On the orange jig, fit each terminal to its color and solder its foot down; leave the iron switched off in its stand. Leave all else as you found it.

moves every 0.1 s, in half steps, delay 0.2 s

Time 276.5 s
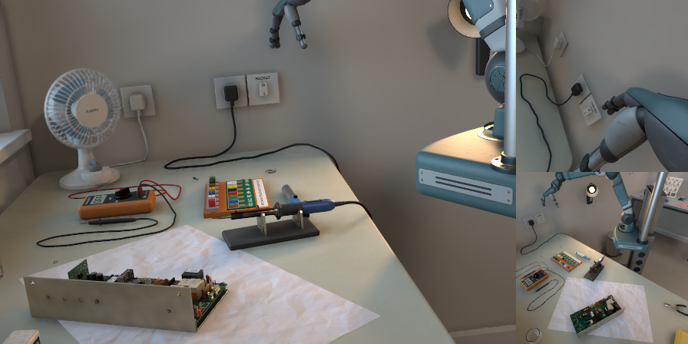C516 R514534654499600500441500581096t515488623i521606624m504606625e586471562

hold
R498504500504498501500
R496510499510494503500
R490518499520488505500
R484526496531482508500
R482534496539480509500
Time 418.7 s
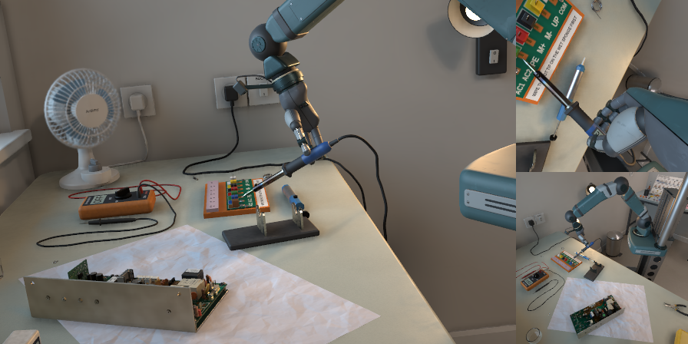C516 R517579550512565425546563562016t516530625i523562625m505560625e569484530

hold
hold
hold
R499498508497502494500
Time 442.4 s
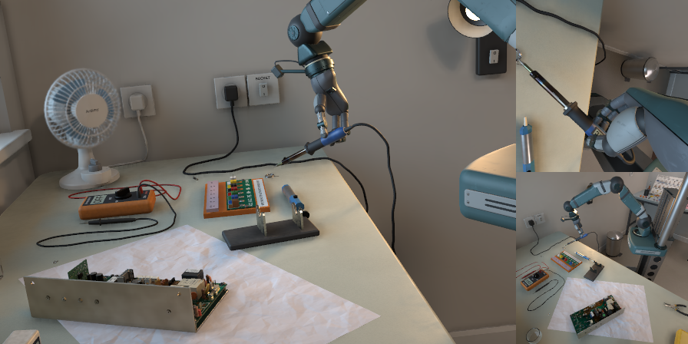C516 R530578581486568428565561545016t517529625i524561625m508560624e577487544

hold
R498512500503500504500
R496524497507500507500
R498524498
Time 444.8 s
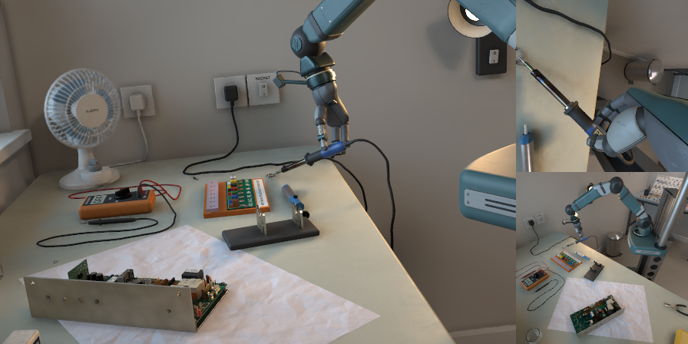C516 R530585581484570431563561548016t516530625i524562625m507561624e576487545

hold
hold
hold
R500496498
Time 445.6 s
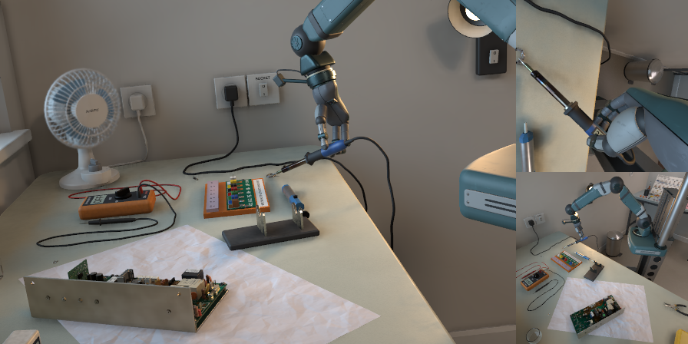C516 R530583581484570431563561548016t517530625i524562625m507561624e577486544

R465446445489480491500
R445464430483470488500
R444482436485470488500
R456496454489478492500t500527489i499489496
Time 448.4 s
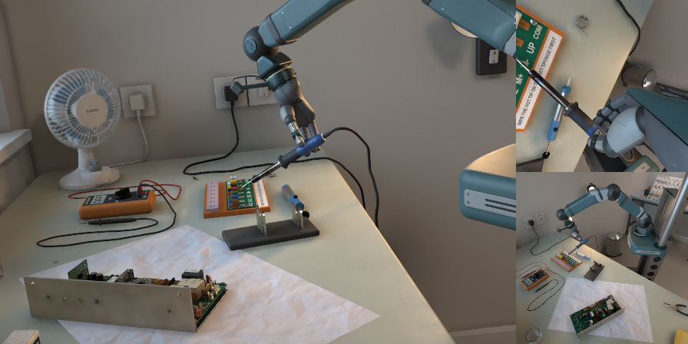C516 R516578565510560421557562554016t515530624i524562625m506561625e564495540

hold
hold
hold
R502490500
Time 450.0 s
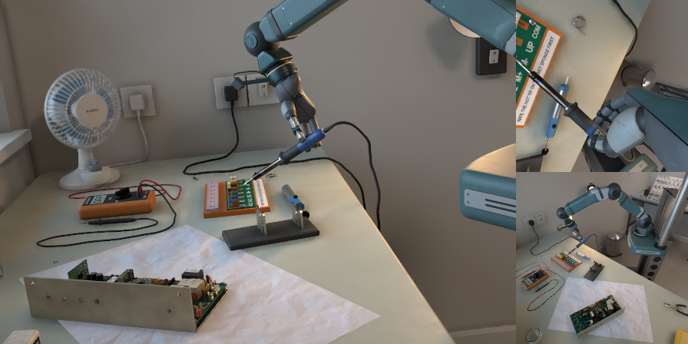C516 R516576564510560420557562554016t515530624i524562625m506561625e565494540

R502506500
R502504502
R500502500
hold
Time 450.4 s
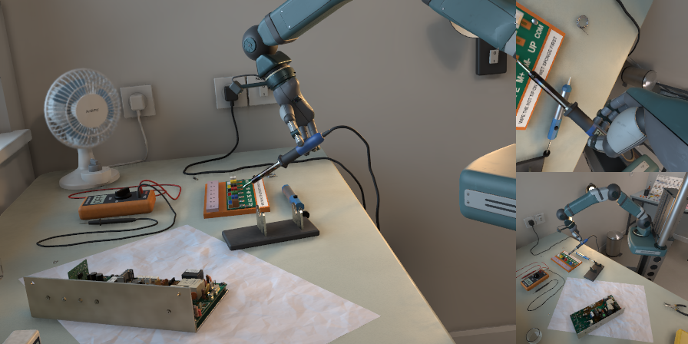C516 R515577564510560421557562554016t515530624i524562625m506561625e564494540

Rt503527490i498490496
hold
hold
hold
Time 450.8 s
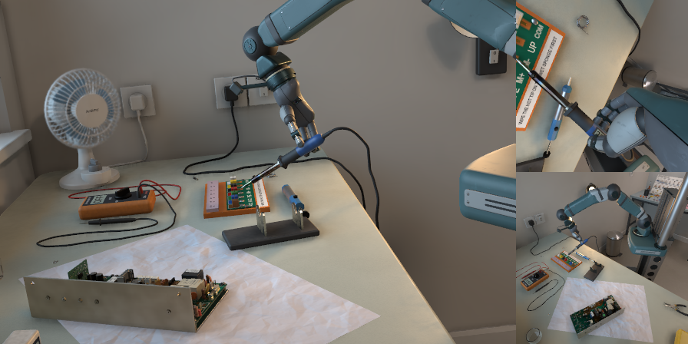C516 R515578564510560421557562554016t515530624i524562625m506561625e564494540

hold
hold
hold
hold
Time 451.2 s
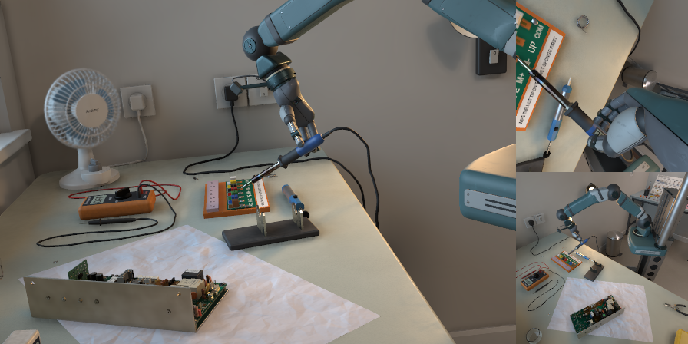C516 R515578564510560421557562554016t515530624i524562625m506561625e564494540

hold
hold
hold
hold
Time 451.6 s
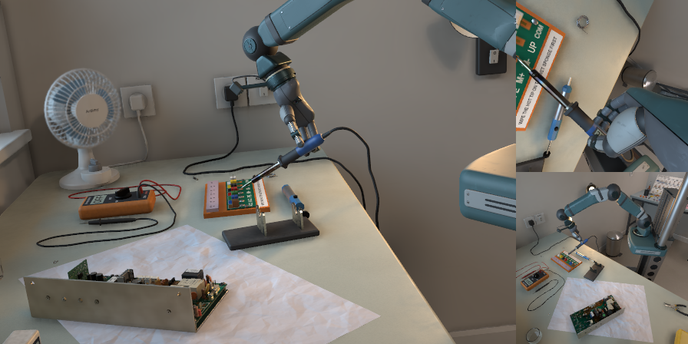C516 R515578564510560421557562554016t515530624i524562625m506561625e564494540

hold
hold
hold
hold
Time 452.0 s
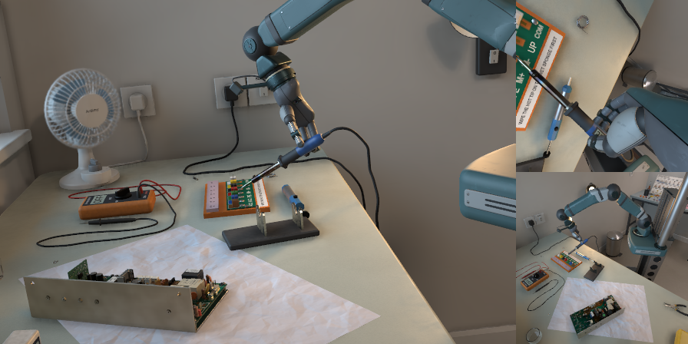C516 R515578564510560421557562554016t515530624i524562625m506561625e564494540

hold
hold
hold
hold
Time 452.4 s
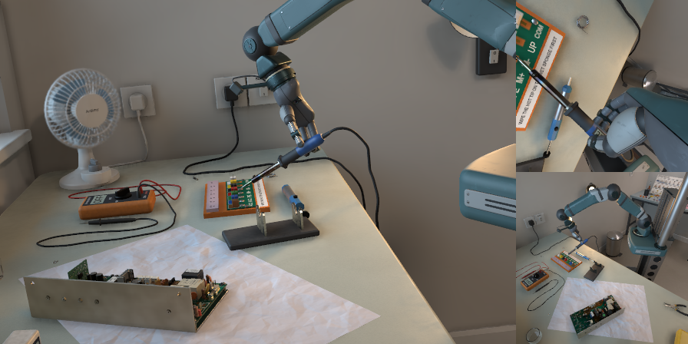C516 R515578564510560421557562554016t515530624i524562625m506561625e564494540

hold
R504484499
R510468499
R521460507502506502500
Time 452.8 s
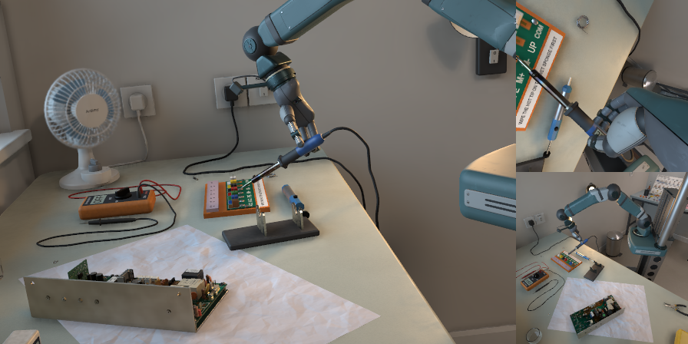C516 R515578564510560421557562554016t515530624i524562625m506561625e564494540

R534462521506512503500
R549480545507520505500
R558502564511528508500
R552518563511526506500
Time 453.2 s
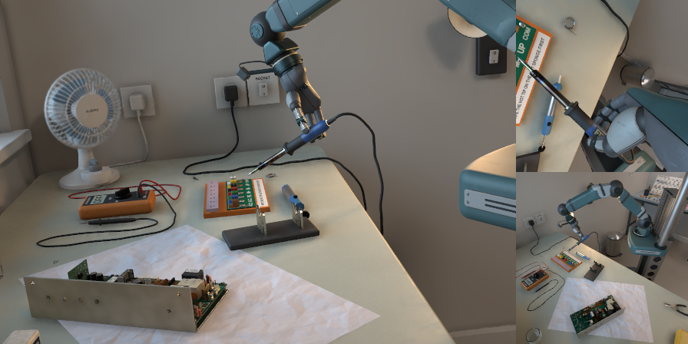C516 R520570566506562421558562553016t516530624i524562625m506561625e569489539

R536524549510520503500
R514528528506512503500
R497530510
R494520501
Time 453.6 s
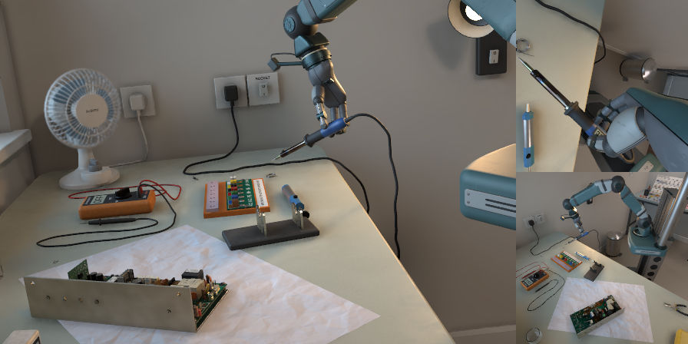C516 R530573580489567427565561546016t516530624i524562625m506561625e577485543

hold
hold
hold
hold
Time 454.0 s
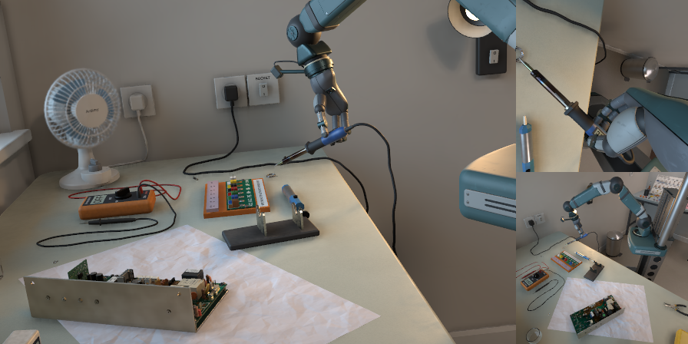C516 R530578581487568428565561545016t516530624i524562625m506561625e577487545

R498512500504500503500
R498524500505500505500
R498526500
R498520500
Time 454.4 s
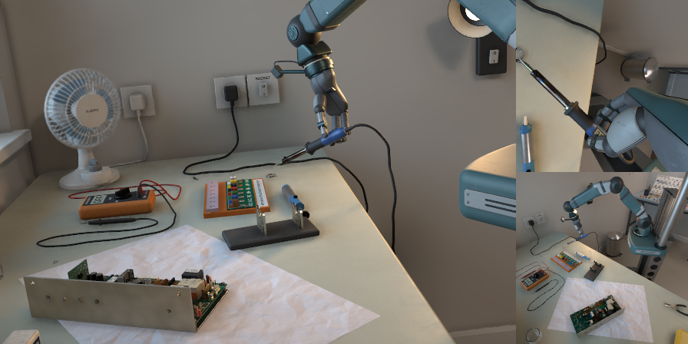C516 R530579581486568428565561546016t516530624i524562625m506561625e577487545

R500516500
R500510498
R500506498
R500504500
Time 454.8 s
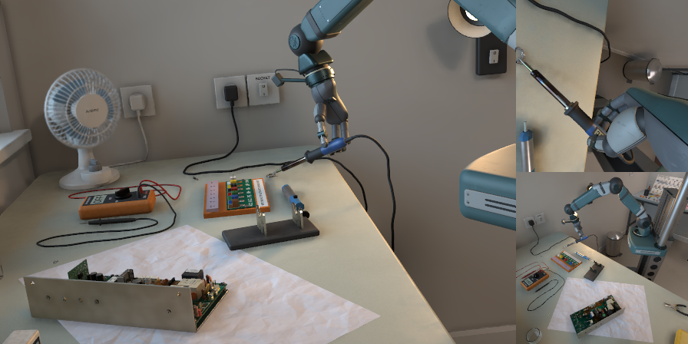C516 R530584581486569429564561547016t516530624i524562625m506561625e576488545

hold
R500500500t502527490i499490497m499484492
hold
hold
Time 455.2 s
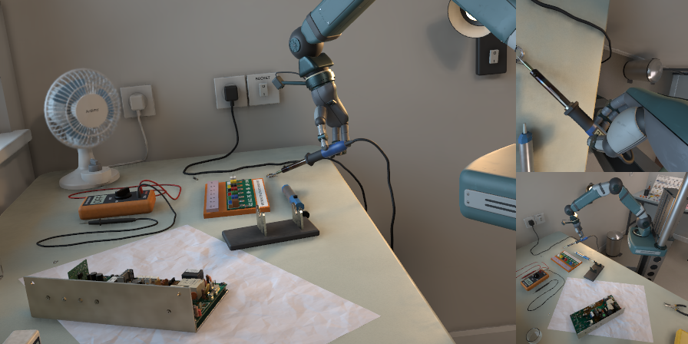C516 R530585581486569429564561547016t516530624i524562625m506561625e576488545

hold
hold
hold
hold
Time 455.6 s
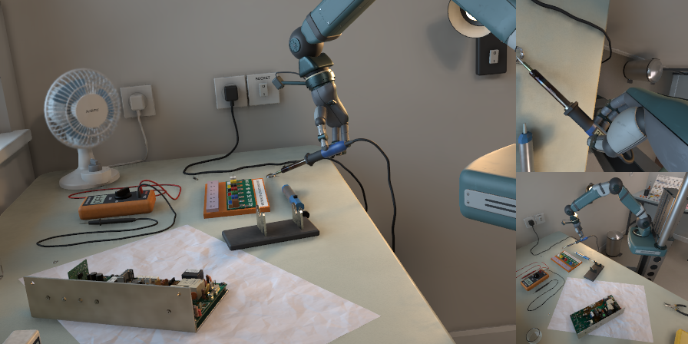C516 R530585581486569429564561547016t516530624i524562625m507561625e576488545

hold
hold
hold
hold
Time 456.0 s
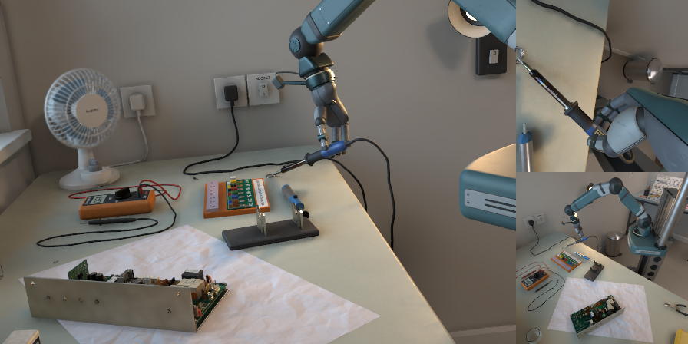C516 R530585581486569429564561547016t516530624i524562625m507561625e576488545

hold
hold
hold
hold
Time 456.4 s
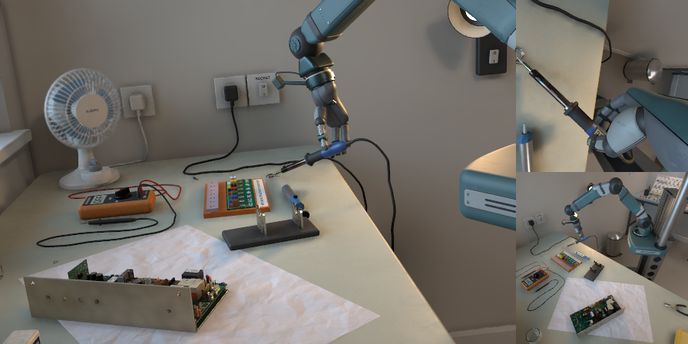C516 R530585581486569429564561547016t516530624i524562625m507561625e576488545

hold
hold
hold
R504484499
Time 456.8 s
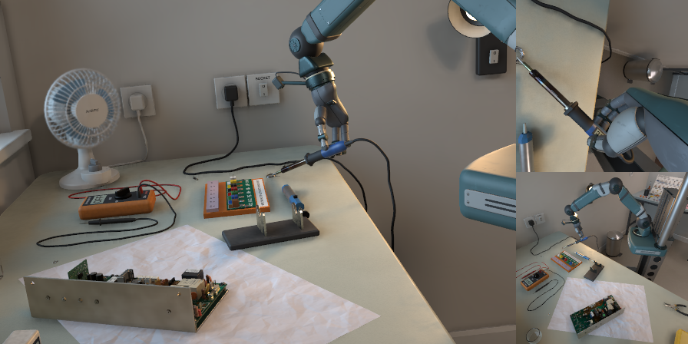C516 R530585581486569429564561547016t516530624i524562625m507561625e576488545

R507466495
R502446486498496500500
R489436476494492497500
R463446461489482492500
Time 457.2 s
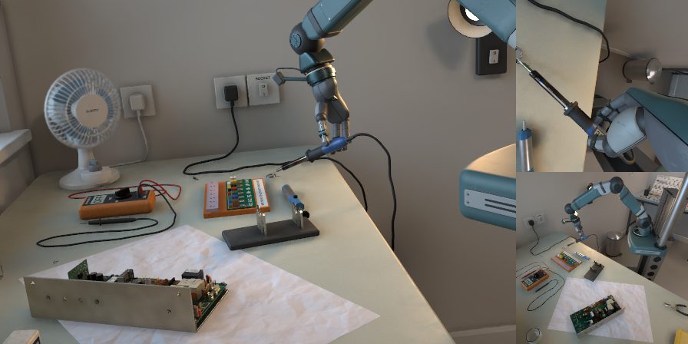C516 R530581581485569429564561547016t516530624i524562625m507561625e577486544

R440464452485474490500
R439482458485476490500
R454496470487480492500
R472514486493488495500
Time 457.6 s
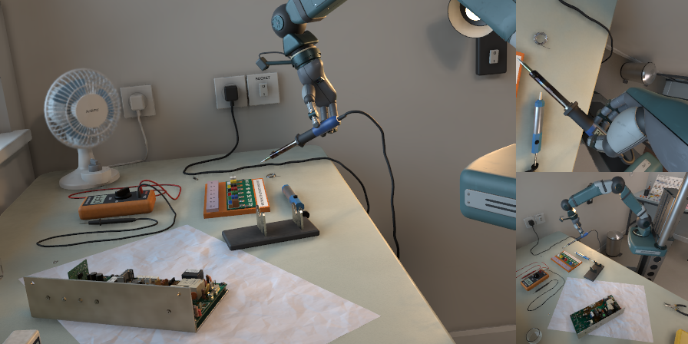C516 R523570572498564424561562550016t516530624i524562625m507561625e573487541

R486524500
R497518506
R501506504
hold
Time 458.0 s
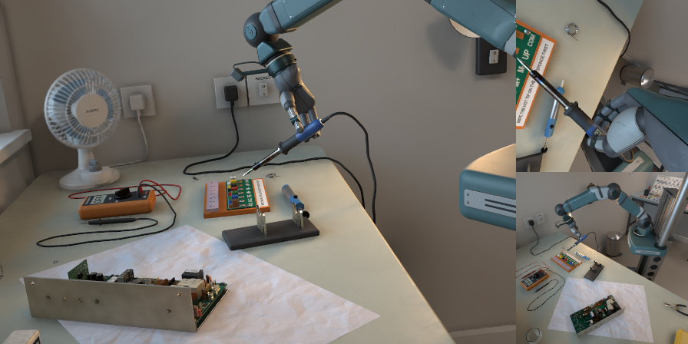C516 R516572568508560420558562553016t516530624i524562625m507561625e565494541

hold
hold
hold
R496508503
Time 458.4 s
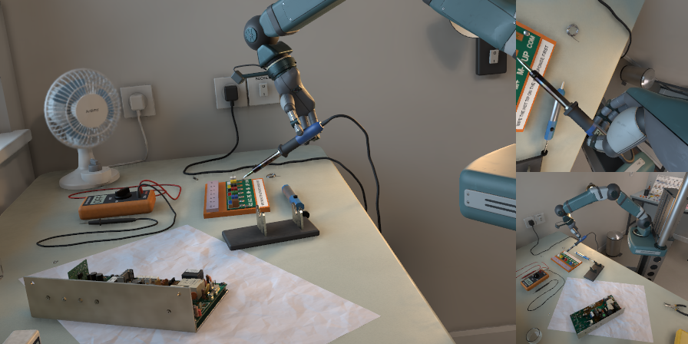C516 R516573568508560420558562552016t516530624i524562625m507561625e565494541

R491516505502500502500
R491516505
R496512503
R498512502
